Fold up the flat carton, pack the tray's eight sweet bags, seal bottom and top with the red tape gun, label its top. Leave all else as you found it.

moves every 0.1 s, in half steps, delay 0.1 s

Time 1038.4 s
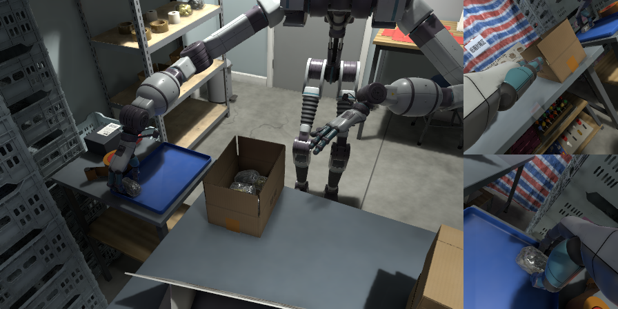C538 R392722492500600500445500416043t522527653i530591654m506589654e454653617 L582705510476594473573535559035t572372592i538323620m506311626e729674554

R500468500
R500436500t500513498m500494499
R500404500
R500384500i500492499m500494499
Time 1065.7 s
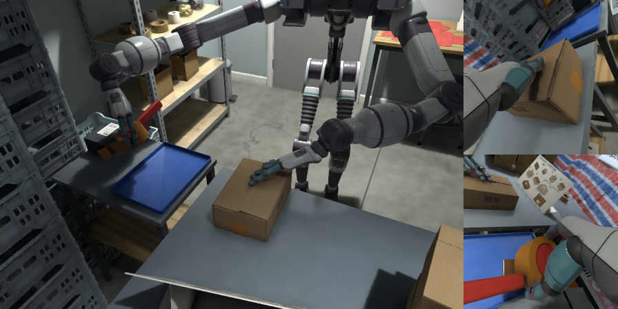C538 R405679512515599499526495404098t521501653i530620654m505619654e444636631 L536714474480597484596522516035t573372592i537323619m507310626e680665520

R603462452511528459500e504508487
R604464450511526459500e506512483 Li500501502
R603466447511526459500e508514484
R595474441513526460500e510514474 Lm500505505
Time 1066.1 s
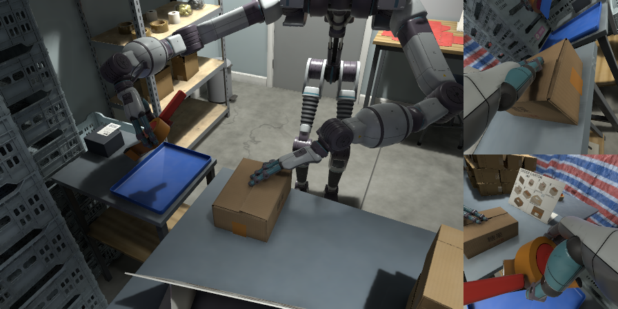C538 R429671501544590501505499400098t521501653i530620654m505619654e445639628 L536714474480597484596522516036t573372592i537322619m506310626e680665520

R588476436511526459500 Li500503504
R580482425510526460500 Li500504504
R573486417510524465500 Li500505505m499505505
R566490405508522469500 Li501500499
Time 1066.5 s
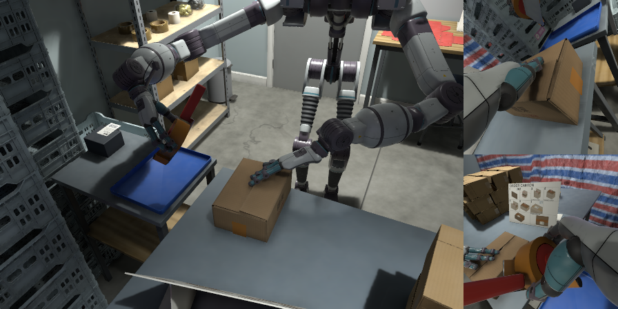C538 R448666486569573497486509401098t520501653i530620654m505619654e450643618 L536714474480597484596522516034t573372592i537324622m507312627e680665520

R558498397508520470500t505541497i499469501 Lm499503503
R553502390508520470500e542510413 Li501498497
R548504386508520470500e546504409 Li501499497
R547504385509522471500e554502406 Li501499497
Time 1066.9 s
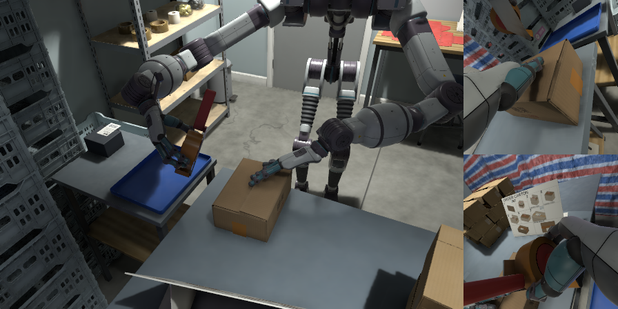C538 R462664463583555490475520405098t521501653i530620654m505619654e459645598 L536714474480597484596522516034t573372592i537324621m506312627e680665520

R548506386509522471500e560500407 Li501499496m499503503
R548502386507522472500e564492404 Lm499503503
R548506386509522473500e573486404 Li500503500m499503504
R548514390508522475500e578482407 Li500499497
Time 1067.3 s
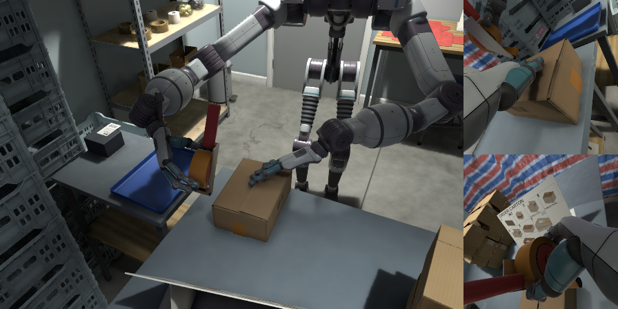C538 R472665437591536480468534411098t521501653i530620654m505619654e474643576 L536714474481597484596522516035t573372592i538323618m506310625e680665520

R549528402507520477500e582480413 Li501496494
R549556426505514485500e577488428 Lm499504505
R549584453e572498442 Li500499501
R534574476e550504464 Li499499501
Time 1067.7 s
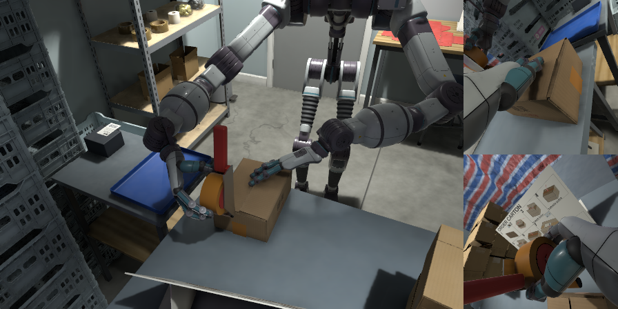C538 R484673418593523472464543417098t521501653i530620654m505619654e491640559 L536714474481597484596522516037t573372592i539319612m507309624e680665520

R513532491e519502487 Li499501503m499504505
Li499503505m499506506
hold
hold
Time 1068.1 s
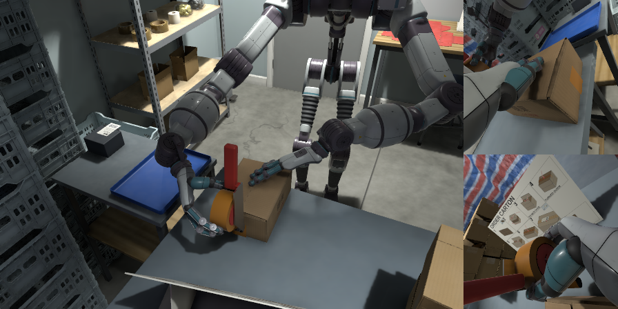C538 R487680417593523471464543417098t521501653i530620654m505619654e494640557 L536714474480597483596522516036t573372592i538321617m506310625e680665520

R500502500 Lm499505506
R501506503
R505522513 Li500501501
R507534523
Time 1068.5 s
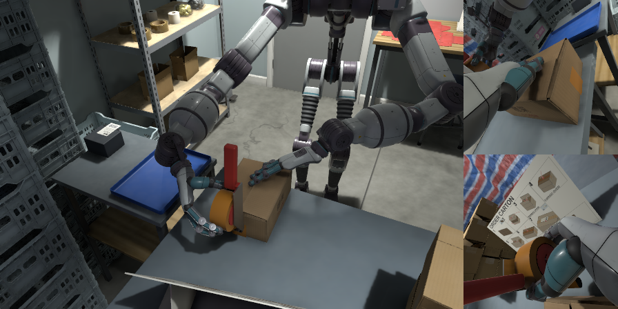C538 R487681417593524471463542417098t521501653i530620654m505619654e492643560 L536714474480597484596522516036t573372592i537321618m506310625e680665520

R508530528 Lm499506506
R509510527 Li500502502
R513502528
R510494525 Li500502502m500505506
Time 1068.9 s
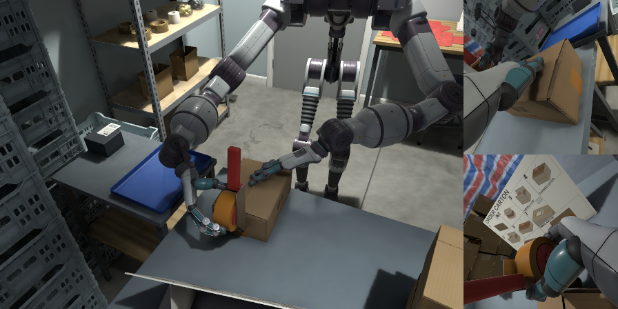C538 R489686423593524471463542417098t520501653i530620654m505619654e486654570 L536714474480597484596522516035t573372592i537322619m506311626e680665520

R506476514
R504458506501500498500t511540498i497468501m500483500
R505446509496498500500e476490517
R506446514489498504500t513540498m499483500e471498528 Lm498505505
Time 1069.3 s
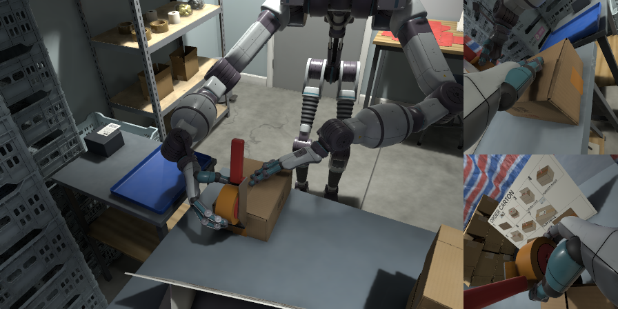C538 R490680425592524470462539416098t516501653i531620654m506620654e481656576 L536714474480597483596523515035t573372592i538323619m507311626e680665520

R507446521481498507500e470512539
R512454530475498510500
R518472542470500512500 Lm498504505
R521488552464500514500t505542497i499469501m501487500
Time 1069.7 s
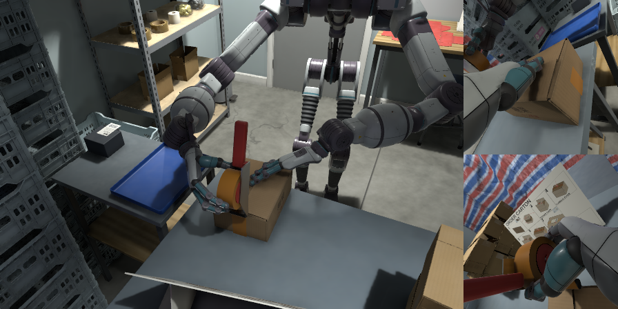C538 R493669430590526466460521411098t524500653i529620654m505618655e475662587 L536714474480597484596522515035t573372592i538323619m506311626e680665520

R523498558463500513500 Lm498504504
R523500553463498513500 Li500501502m498504504
R519512543468498511500t503542497i500469501
R515522534474498508500
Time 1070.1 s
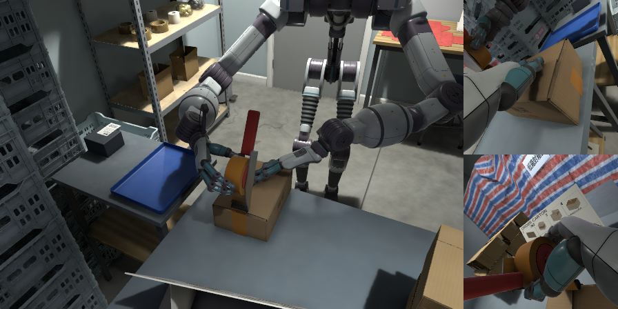C538 R498669442587527459459491409098t524500653i529620654m504618655e475675602 L536714474480597484596522515035t573372592i538323620m506311626e680665520

R511528528477498507500 Li500500501
R511528523482498505500 Li500501501
R507518512490498502500t502542497 Li500503503
Re504506502 Li499506506
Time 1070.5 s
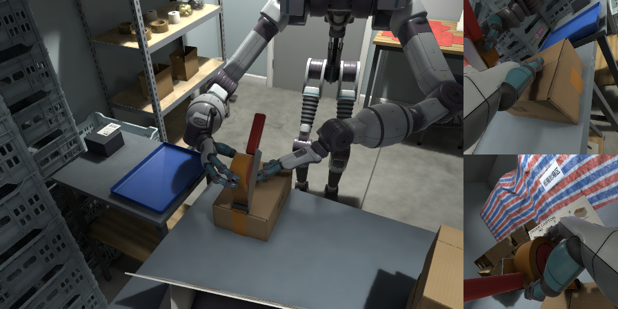C538 R500673448585526454461473412098t523500653i531620654m506619655e481685607 L536714474481597484596522516034t573372592i537323621m506311627e680665520

Li500500499
Li500499497m500501502
R501510498 L502504496i501498496m500501501
R505510503 L502482496i501499497m500501501
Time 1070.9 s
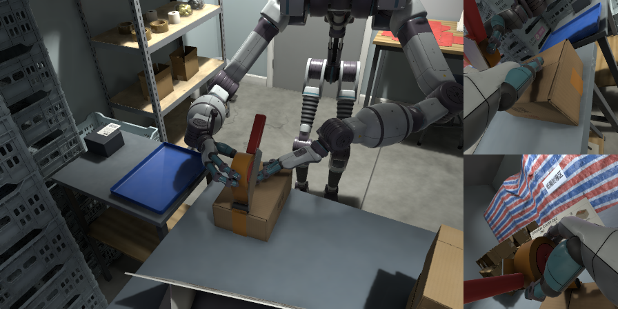C538 R500673448585525455461472412098t523500653i531620654m506619655e481684607 L536714474480597484596522516034t573372592i537324622m505312628e680665520

R508510511 L515468492i500499496
R512508521 L560474476502496496500i500500499m501498498
R515508529 L592498466501496498500i500498497m501497497
R519508538 L573530473
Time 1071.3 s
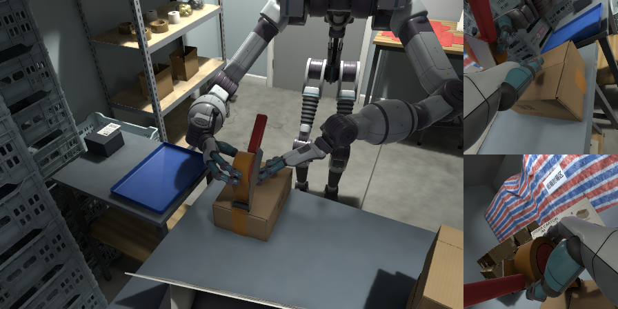C538 R502673452585525454461472412098t521501653i531620654m506619655e480686612 L545709470483597484596520518033t573372592i538324621m506312628e689662521

R522508546 L535550488i500499499
R523508558e474500563 L509534495501498498500
R525508568e471496570
R529510569e474496572
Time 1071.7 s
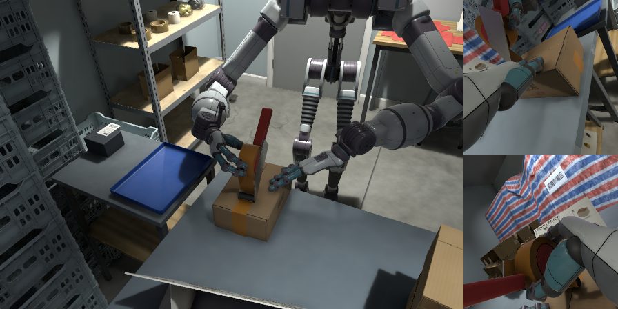C538 R507673463585525454461472412098t521501653i531620654m506619655e475687625 L552715468481597483596522518037t573372592i538321617m507308623e692664523

R531510568e475496570 Li499503503m499503503
R532510567e476492568 Li499503504
R531510568
R531508568t507541497m500485499 Lm499503504
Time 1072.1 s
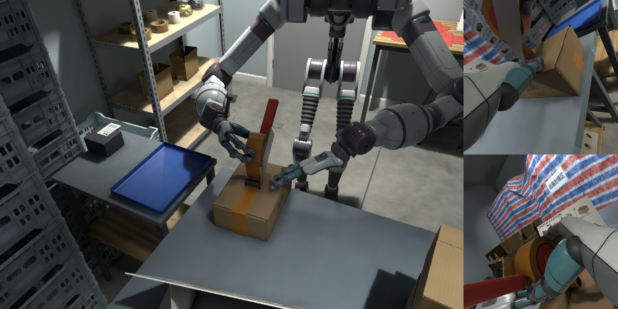C538 R513673478585525454461472413098t520501653i531620654m506619655e471686640 L552715468481597483596522518037t573372592i538321617m507309623e692664523

R531508568 Li499504505m499504504
R530510568
R530510568 Li499504505m499504504
R530510568e477472562 Lm499504504
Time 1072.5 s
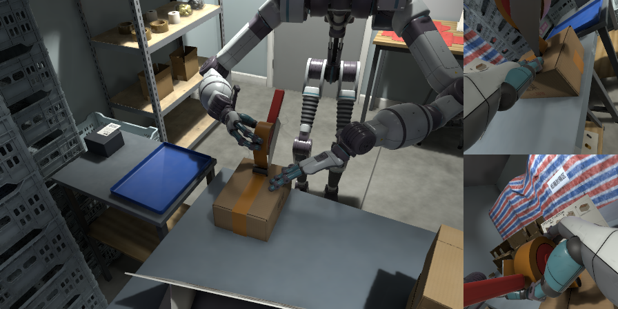C538 R520673494585525454461472413098t521501653i531620654m506619654e468683655 L552715468481597483596522518036t573372592i538321618m506310624e692664523

R530508568e479470563 Lm499504505
R530506568503498499500e490480562 Li499505505m499505505
R529514560500498500500e513504557 Lm500505506
R519542540497498501500e551548547 Li499504504m500504505
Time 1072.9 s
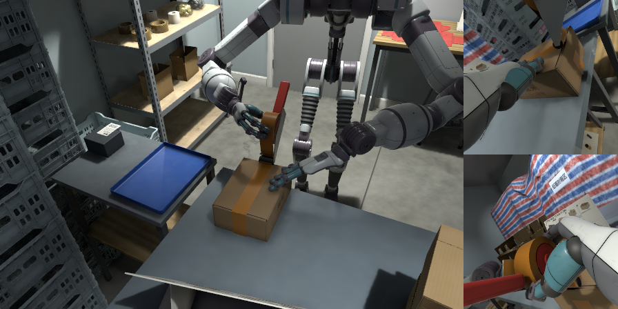C538 R525673507585525453461471413098t522500653i531620654m506619654e465680665 L552715468480597483596522518036t573372592i538322619m506310625e692664523

R507560517496498500500e579578529 Li499504505m500505506
R500560496496498498500e574572507 L501512498m500504505
R493542481498498499500
R487522472
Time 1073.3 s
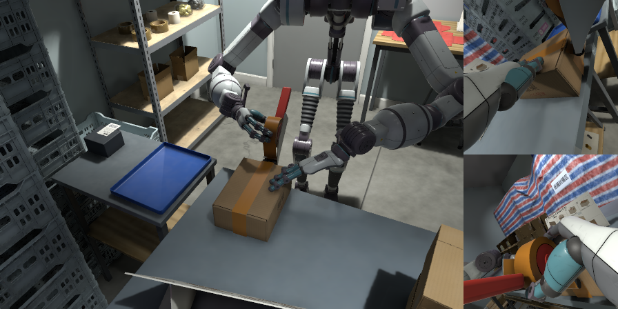C538 R528685512585524453462468413098t522500653i530619654m505618654e481694671 L552715468480597483596523518035t573372592i538322619m506310626e692664523

R487508472 Li498504504
R490500480503502499500
R492496480508502497500t500543498m501489500
R489492472520500492500 Li500505505
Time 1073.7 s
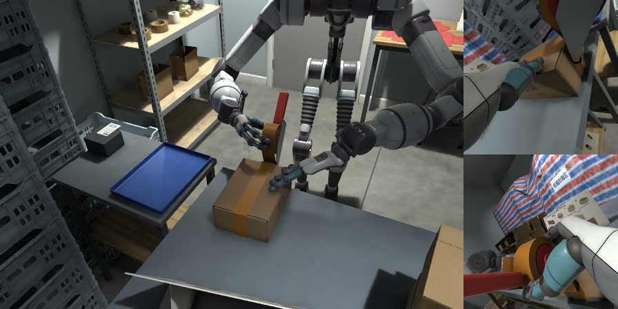C538 R526687507586524454462470413098t527499653i529619654m505617655e478693667 L552715468480597483596523518035t573372592i537322619m505310626e692664523

R485488462530500488500t497543497
R481488460536502486500 Lm502504504
R483486472532502489500
R496484505t497543497m502489499 Li501505505m503504504
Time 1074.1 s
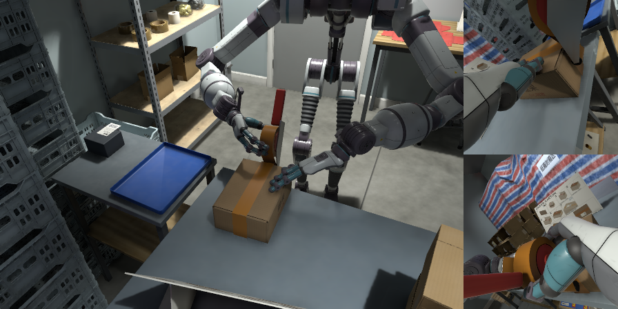C538 R523685500589525461461496408098t526499653i529619654m504617655e458671656 L552715467480597483596523519035t573372592i536323619m505310626e692664523

R510482536499502502500 Li501505506
R518482551e476456537 Li501506507
R519482544495502502500e477458529 Lm503505505
R511490523e488476516 Li501505506
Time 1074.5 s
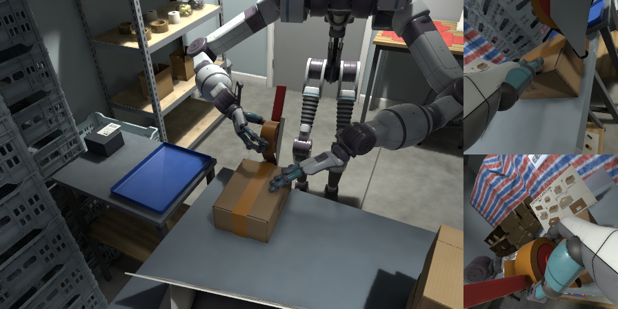C538 R525681507588526460460498409098t519500653i530619654m505619655e453661662 L552715467480597483595523519035t573372592i537323619m505310625e692664523

R504498506e498496504
Re503502499 Lm503505506
Rt505542498i499469501m501486500 Li501505505
hold
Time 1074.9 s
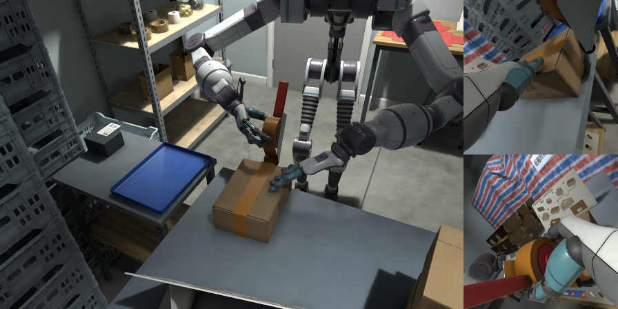C538 R526681509588526460459496409098t519500653i530619654m505619655e452660663 L552715467480597483595523519035t573372592i537323619m506311626e692664523

R487494505501496507500 L501506503i501505505
R446478516499488526500e491478524 L501488503
R408460529498482541500t506542497e485464535 L507468499m502504505
R392452539498478550500 L527456482500504496500e517462484
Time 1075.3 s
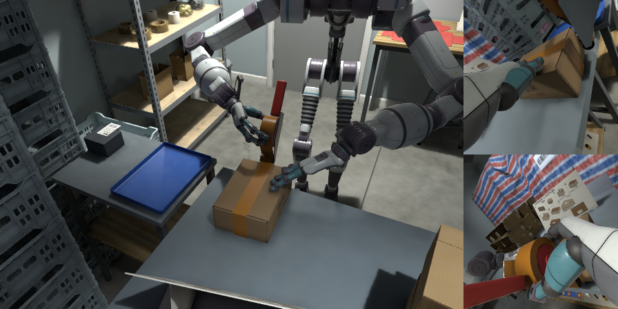C538 R519678512586537465465491407098t519500653i530619654m505618655e451656667 L552713467481597484596522519032t573372592i538326623m508314629e693662522

R390452540499476553500 L550454464i500498498m499498497
R389460533497476552500 L572472457501502498500i499496496m498496495
R388474526499478548500 L575494465i499496496
R383486517500480542500 L546500478
